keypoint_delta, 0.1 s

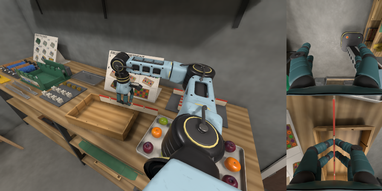R -87 419 483, 2 100 3, -36 3 -93, 0, tips 19 -6 130, 19 6 130, -19 6 130, -19 -6 130. L -417 259 -302, 0 100 0, 46 0 89, 112, tips 19 66 131, 19 -66 131, -19 -66 131, -19 66 131. Base. Head -62 38. Camera 556, 0 61 79, 100 0 0

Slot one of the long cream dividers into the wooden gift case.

R424501499495500498496499497t500520488i500470479m500470479r500530479 L500500500500500500500500500 E501500
